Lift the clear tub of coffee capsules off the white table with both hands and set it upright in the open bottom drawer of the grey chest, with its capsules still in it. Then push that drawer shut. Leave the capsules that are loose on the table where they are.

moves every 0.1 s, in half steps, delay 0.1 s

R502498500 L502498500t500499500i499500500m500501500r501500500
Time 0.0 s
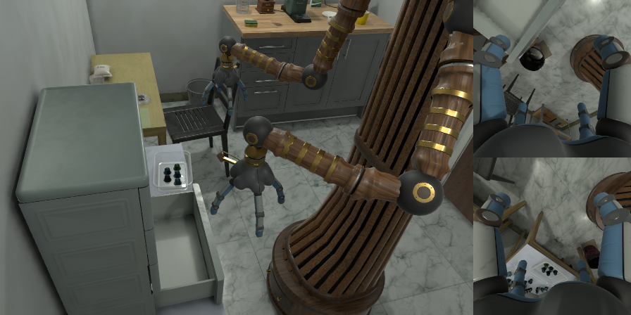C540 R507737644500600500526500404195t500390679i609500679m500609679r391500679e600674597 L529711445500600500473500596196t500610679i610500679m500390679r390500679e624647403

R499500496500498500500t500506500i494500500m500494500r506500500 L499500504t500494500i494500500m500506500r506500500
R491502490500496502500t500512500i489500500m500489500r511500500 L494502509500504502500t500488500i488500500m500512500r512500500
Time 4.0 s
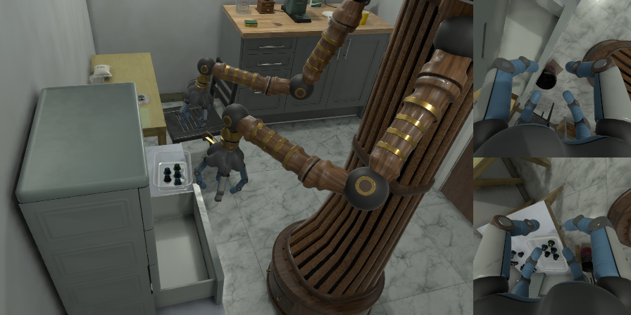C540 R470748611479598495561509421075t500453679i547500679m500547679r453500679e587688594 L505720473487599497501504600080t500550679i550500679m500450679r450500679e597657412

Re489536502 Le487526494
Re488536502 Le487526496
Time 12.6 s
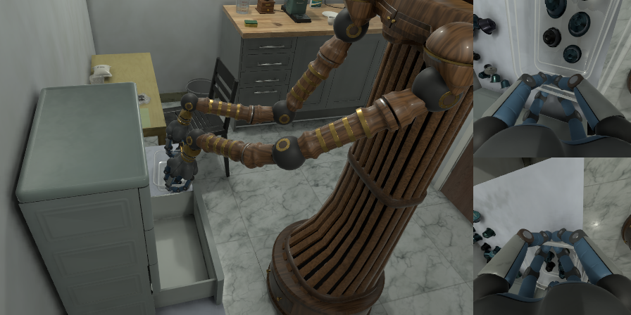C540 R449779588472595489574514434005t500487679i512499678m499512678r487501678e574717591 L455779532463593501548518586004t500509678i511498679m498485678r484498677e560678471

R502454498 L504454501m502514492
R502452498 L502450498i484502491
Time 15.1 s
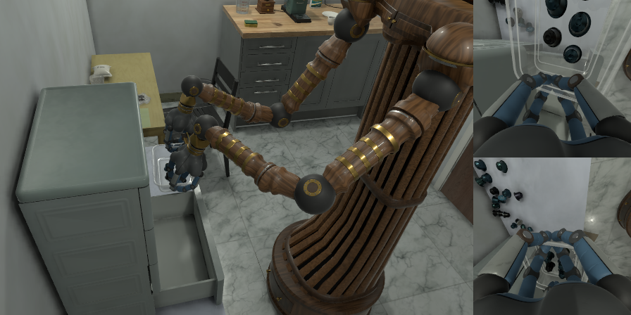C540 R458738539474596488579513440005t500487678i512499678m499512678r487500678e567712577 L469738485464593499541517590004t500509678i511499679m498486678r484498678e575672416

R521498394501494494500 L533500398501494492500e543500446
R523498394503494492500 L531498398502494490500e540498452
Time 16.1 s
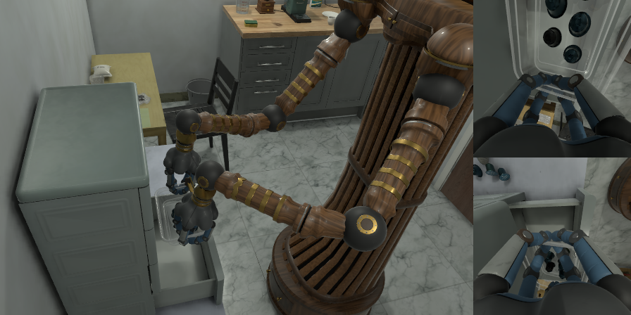C540 R469739483489599491583503444005t500487678i512499678m499512678r487500678e555698552 L483740429478598501538508592004t500509678i511499679m498485678r484498678e597670392

R507500481 L507498483
L503496496
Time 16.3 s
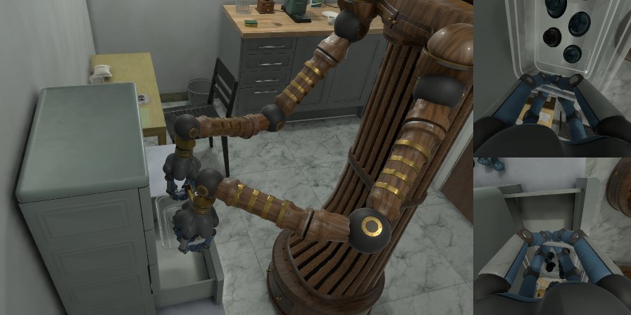C540 R470740479491599491583502444005t500487678i512499678m499512678r487500678e555697550 L484740425480598502539506592004t500509678i511499679m498486678r484499678e597670392

hold
hold
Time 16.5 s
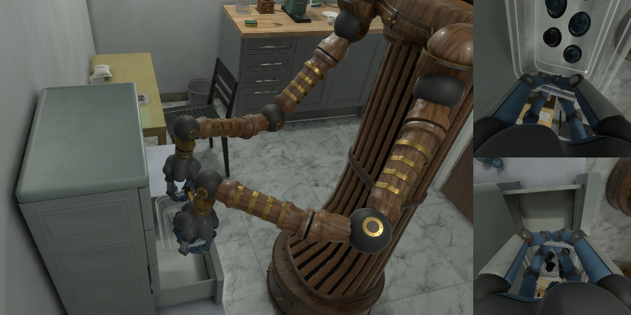C540 R470740479491599491583502444005t500487678i512499678m499512678r487500678e555697550 L484740425480598501539506592004t500509678i511499679m498486678r484499678e597669392

R497506504500500498500 L497506504501500496500
R493518503503500494500 L493516503501500494500
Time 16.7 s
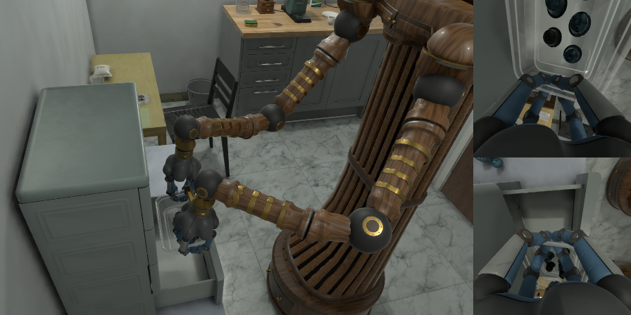C540 R470740479491599491583502444005t500487678i512499678m499512678r487500678e555697550 L484740425480598501539506592004t500509678i511499679m498486678r484499678e597669392

R487528504503500494500 L489528504501500494500
R487536504501500496500i487505492m504487493r514495492 L489536504501500494500
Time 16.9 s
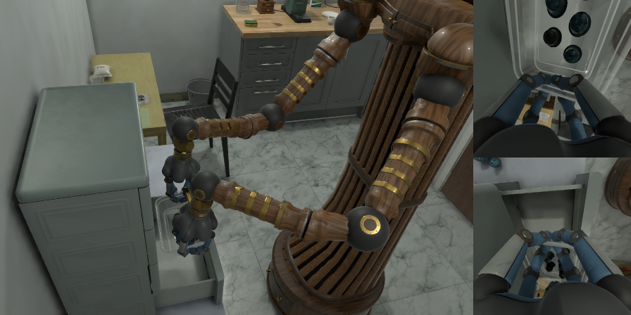C540 R469743479494599492583500444005t500487679i512499678m499512678r487500678e553695549 L483743425483598502539505592004t500509678i511499679m499486678r484499678e594670394

R491538503500498498500 L493538505
R495536503 L495536503e485506516
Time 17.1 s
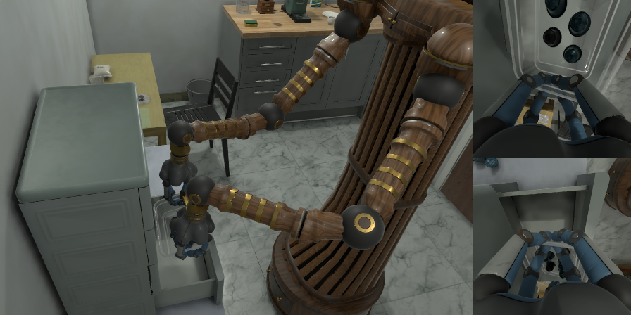C540 R468747479496600492583499444005t500487679i512499678m499512678r487500678e552694549 L481747425485599503539503592004t500509678i511499679m499486678r484499678e593671396

R498534502500500502500 L497534504500500502500
R494534501499500506500 L494534501499500506500
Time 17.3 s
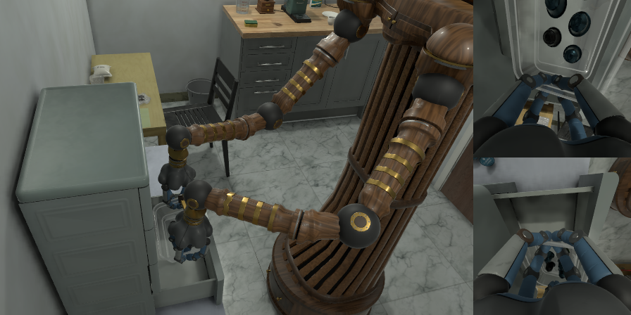C540 R467751479496600492583499444005t500487679i512499678m499512679r487500678e553694549 L481751425485599503539504592004t500509678i511499679m499486678r484499678e592672397

R486532500498500512500 L488532502496500510500
R482532499497500516500 L482530499496500513500
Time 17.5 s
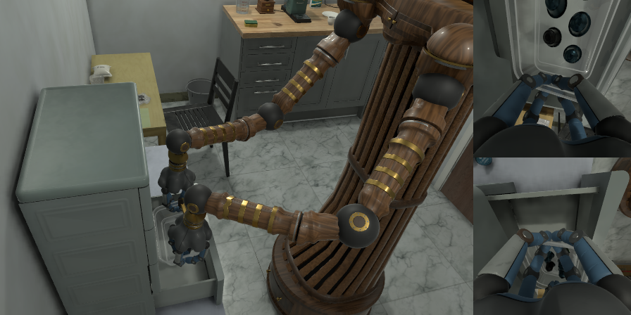C540 R466755478493599491583501444005t500487679i512499678m499512679r487500678e553695549 L479755424483598502539505592004t500509678i511499679m499486678r484499678e593674398

R484536499495500517500 L484534499495500517500
R486542500495500517500 L488540502495500517500
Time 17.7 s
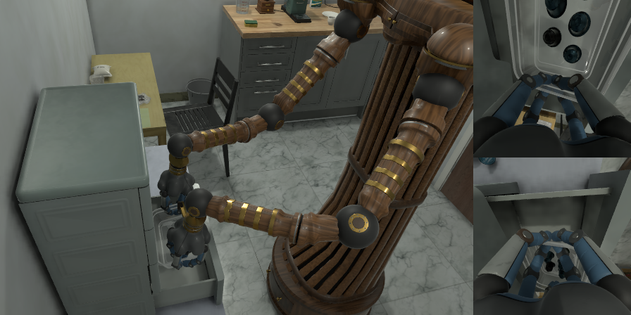C540 R464759478488599490583504444005t500487679i512499678m499512679r487500678e555697551 L477759423477597501539508592004t500509678i511499679m499486678r484499678e595677399

R488548500498500514500 L489546502496500513500e504520515
R488550500498500512500 L488550500496500510500
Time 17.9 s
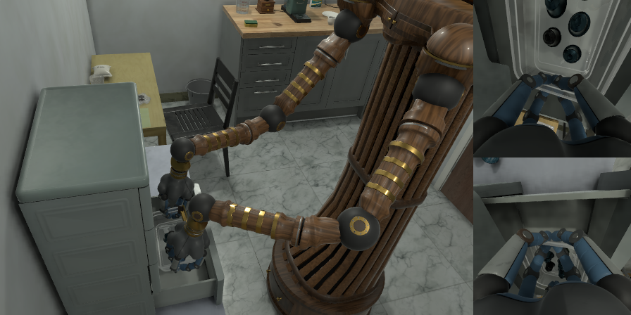C540 R462764477482598488582508444005t500487679i512499678m499512679r487500678e556699551 L475764423472596499538512592004t500509678i511499679m499486678r484499678e596679400

R484548497498500510500 L484546499497500508500
R480542499499500506500 L482542499499500506500
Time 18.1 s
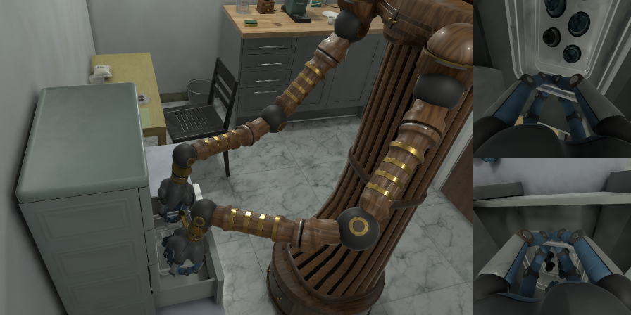C540 R460770477479597487582510444005t500487679i512499678m499512679r487500678e557699551 L474770423469595498538514592003t500509678i511499679m499486678r484499678e595681402

R482532499499500506500 L484534499499500506500r510505494
R488526500 L488526500
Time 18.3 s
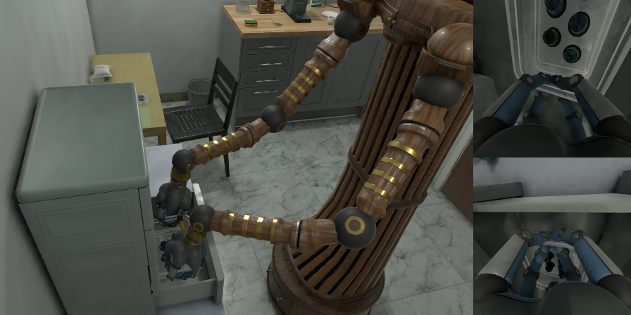C540 R458774476478597487582511444005t500487679i512499678m499512679r487500678e556698550 L471774422467594498537515592004t500509678i511499679m499486678r484499678e594682405

R494522501 L494520501
R496516501500500502500 L495514503
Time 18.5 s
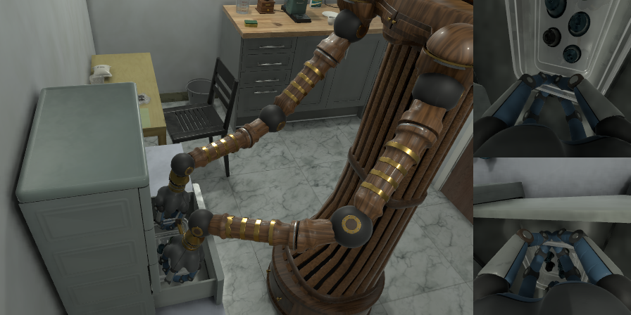C540 R456777476477596487582512444005t500487679i512499678m499512679r487500678e555697550 L470777422466594498537516591003t500509678i511499679m499486678r484499677e593683406

R497508504 L497506504
R499500504
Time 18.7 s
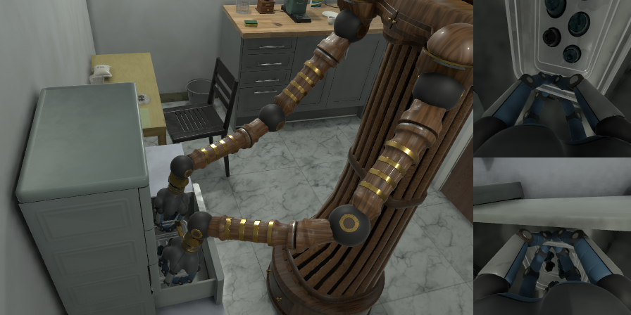C540 R456779475476596487582512444005t500487678i512499678m499512678r487500678e555696549 L469779421466594498537516591003t500509678i511499679m498486678r484499678e593683407

hold
hold
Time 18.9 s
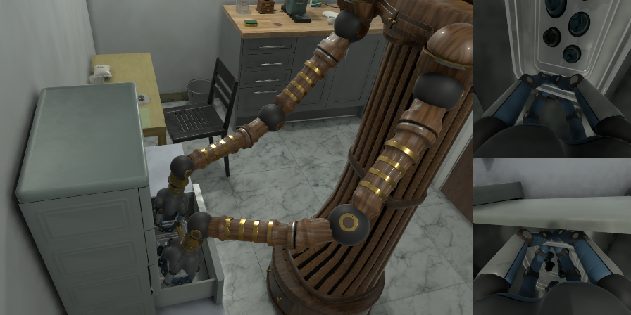C540 R456779475476596486582512444005t500487678i512499678m499512678r487500678e555696549 L469779421466594498537516591003t500509678i511499679m498486678r484499677e593683407

R499502504t500505497i493503496m502494496r507497496 L503502505t500495497i492501495m503507496r505503497
R499504504t500499500i499500500m500499500r501500500 Lt500501500i499500500m500501500r501500500
Ri501500500m500501500r499500500 L501502504i501500500m500499500r499500500
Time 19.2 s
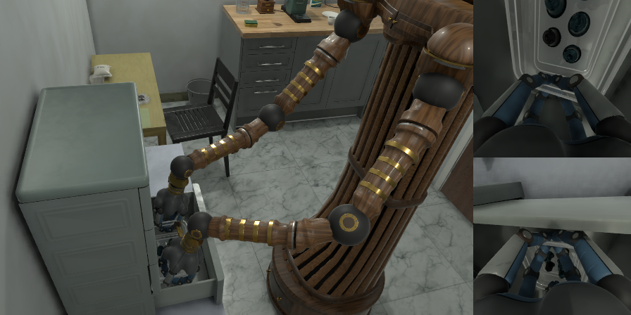C540 R456779475476596486582512444006t500486679i512499678m499512678r487500679e555696549 L469779421466594498537516591005t500509679i511499679m498485678r484498678e593683407

Rt500499500i502500500m500502500r498500500 Lt500501500i502500500m500498500r498500500
Rt500499500i502501500m501502500r498500500 Lt500502499i502500499m501498499r497501499
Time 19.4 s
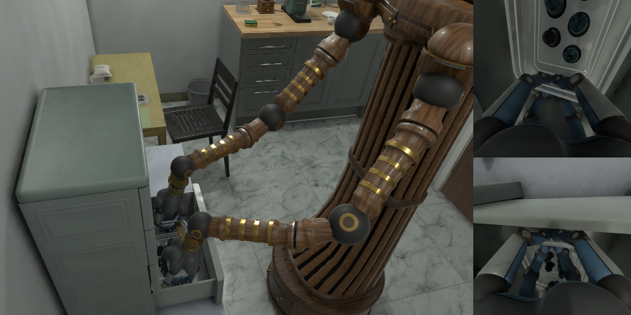C540 R456779475476596487582512444009t500485679i513498678m499513679r486500679e554696549 L469779422466594498537516591007t500511679i513499680m498484679r483498678e592683407

R501498504t500498500i503501500m501503500r497500500 L504498503t500502500i502500500m501497500r497501500
R505488509t500491500i510501500m501511500r491499500 L508488501t500512501i509501500m502490500r490502501e501494496
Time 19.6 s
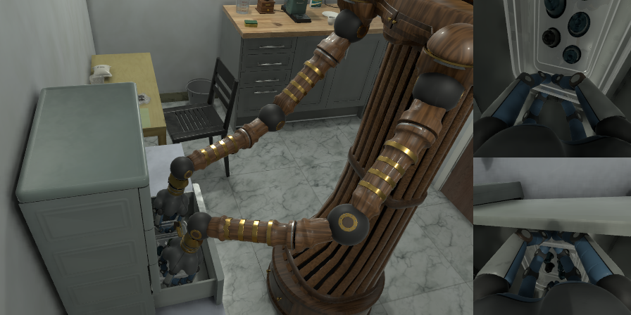C540 R456779475476596487582513444011t500484679i514499678m499514679r484500679e554696549 L469779422466594498537516591010t500512678i514499679m498483678r481498677e593683407

R508478511t500488500i513501500m501515500r487499500 L514478500t500515501i514501500m501487501r486501502e504492488
R512466514t500491500m500511500r490500500 L518466499t500513500i512501500m501490501r489501501e511492484
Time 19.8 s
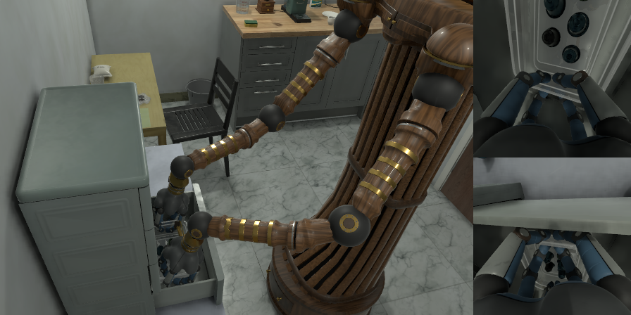C540 R456777476476596487582513444025t500477679i521499678m500522678r479500678e556698550 L470777422466594497537516591025t500521679i520499679m499476678r474499678e594683405

R514458514 L520458499m501496501r495501501e513492482
R516446511 L522446502m501500500r501501500e514488478
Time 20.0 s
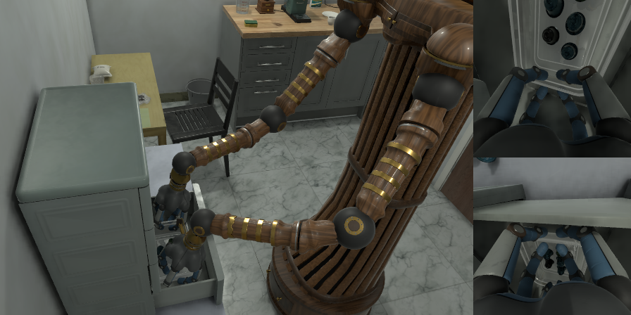C540 R458773478476596487582513443034t500473679i526500678m500527678r473500679e557700552 L472773421466594497537516591036t500527679i526500679m500472679r469500679e597682402

R519438507 L521432508500500500500r503500500e514484474
R519426505 L523422510m500501500r503500500e515480472
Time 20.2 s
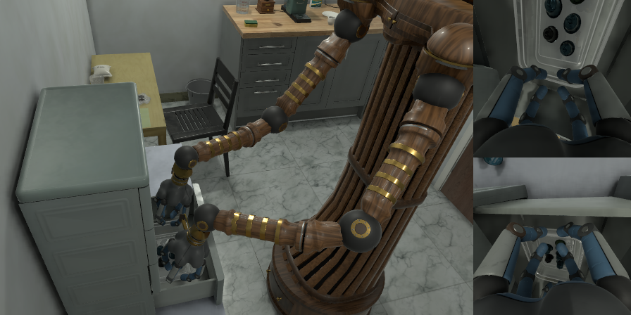C540 R460766478476596487582513444035t500473679i527500678m500527679r473500679e559702554 L475765422465594497537516591036t500527679i527500679m500472679r470500679e599681399

R523418508 L527416510500500500500e517480472
R528414513 L538416516497500504500e527486472
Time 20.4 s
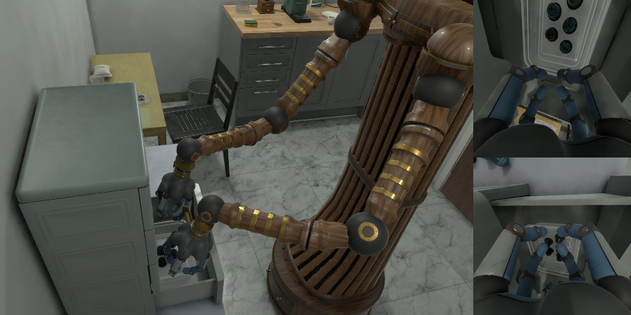C540 R462757479476596486581513443035t500473679i527500678m500527679r473500679e560703555 L478756423465594497537517591035t500527679i527500679m500472679r472500679e602679395

R531414521 L547420522495502507500r501500500e539494472
R534420542 L556430531489502516500e557508475
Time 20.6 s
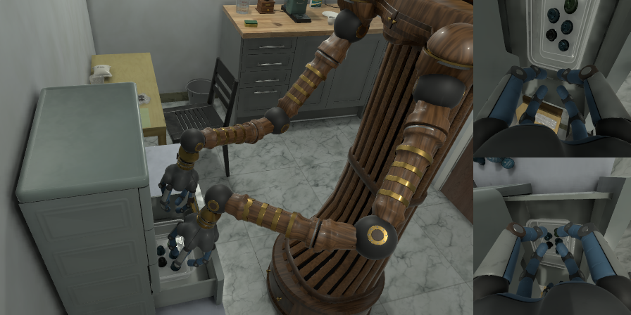C540 R466747481475596486581513443035t500473679i527500678m500527679r473500679e561704556 L483747425462592495537520591035t500527679i527500679m500473679r472500679e608678392

R534430562 L563444539486504526500e574524484
R529442570 L566464543483504530500e582538495
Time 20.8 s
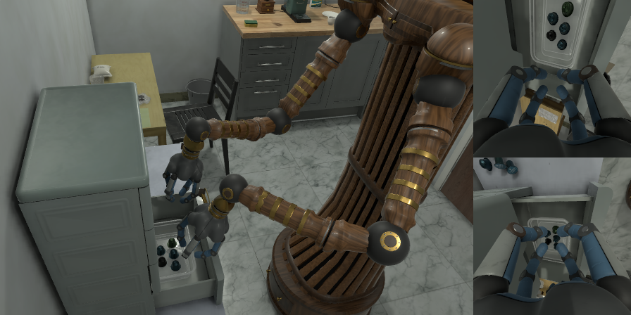C540 R470740487475596486581513444035t500473679i527500678m500527679r473500679e564707559 L489741428453588491536528589035t500527679i527500679m500473679r473500679e616681389

R523458567 L566482543483504532500e584546506
R514476549 L564498543483504532500e587550516
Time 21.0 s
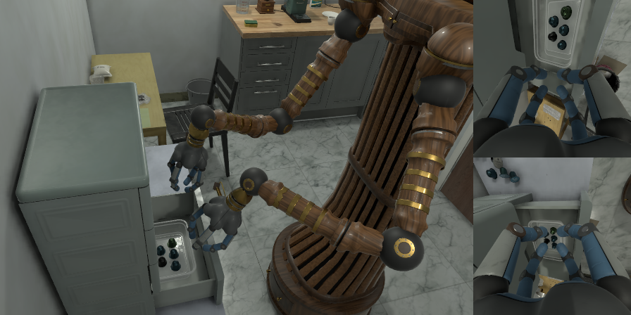C540 R473735494475596486582513444035t500473679i527500678m500527679r473500679e566709562 L496738433442581486533538586035t500527679i527500679m500473679r473500679e626686390

R507486530 L562510543483504532500e585550524
R504492515 L567522550485502528500e581546527
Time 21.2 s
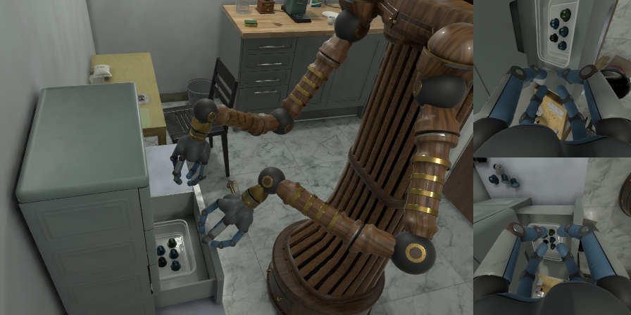C540 R473733498475596486582513443035t500473679i527500678m500527679r473500679e567710564 L503739437433572482529548583035t500527679i527500679m500473679r473500679e637691392

L570534554489502520500
L561554551
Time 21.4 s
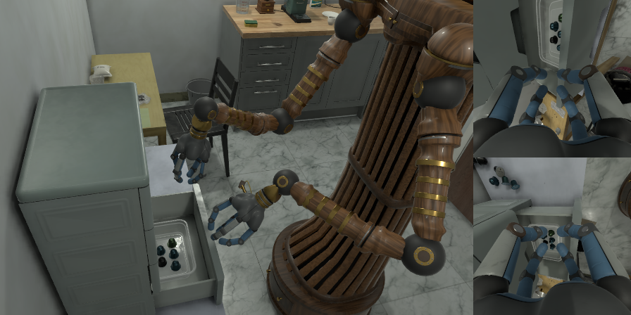C540 R473733498476596487582513444035t500473679i527500678m500527679r473500679e566710564 L510742442427565480525554581035t500527679i527500679m500473679r473500679e646696395

L542572539498500502500
L519576521e513520522
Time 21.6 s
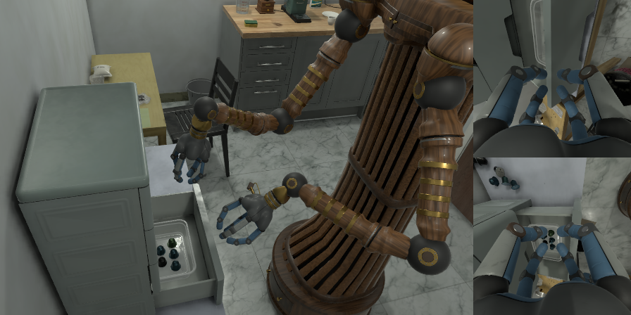C540 R474733498476596487582513444035t500473679i527500678m500527679r473500679e566710564 L515750447426564479524555580035t500527679i527500679m500473679r473500679e650700399

L501568506500500500500e499512516
L492548501
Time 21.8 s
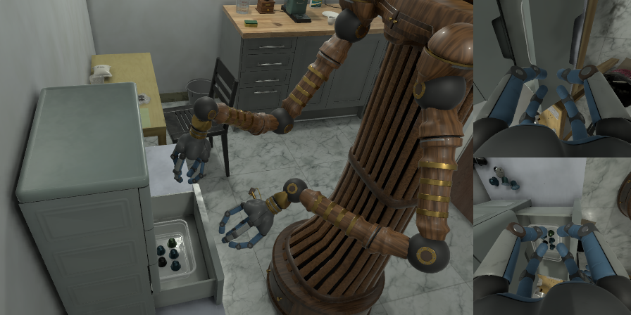C540 R473733498476596487582513444035t500473679i527500678m500527679r473500679e566710564 L515758447426564479524555580035t500527679i527500679m500473679r473500679e650701401

L492528499
L496510499
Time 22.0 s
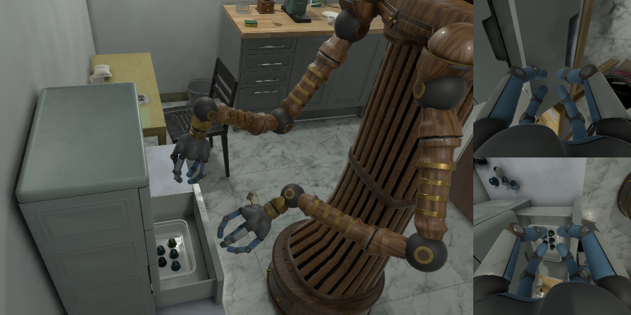C540 R473733498476596487582513444035t500473679i527500678m500527679r473500679e566710564 L514762447426564479524555580035t500527679i527500679m500473679r473500679e650702402

hold
L502498502
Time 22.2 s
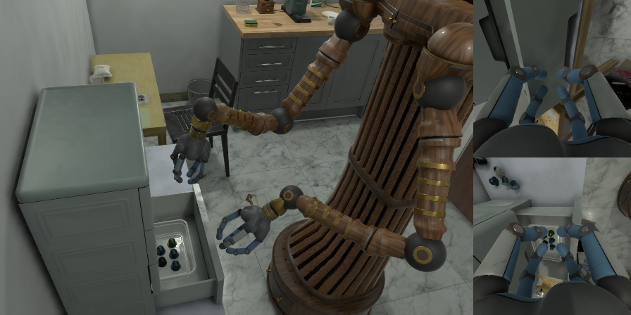C540 R473733498476596487582513444035t500473679i527500678m500527679r473500679e566710564 L514762447426564479524555580035t500527679i527500679m500473679r473500679e650702402

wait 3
R501498504 L500498502
R501498506 L499498504
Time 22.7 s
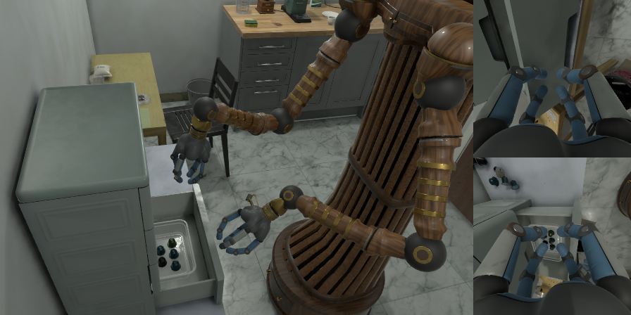C540 R473733498476596487582513444035t500473679i527500678m500527679r473500679e566710564 L514762447426564479524554580035t500527679i527500679m500473679r473500679e650702402

hold
hold
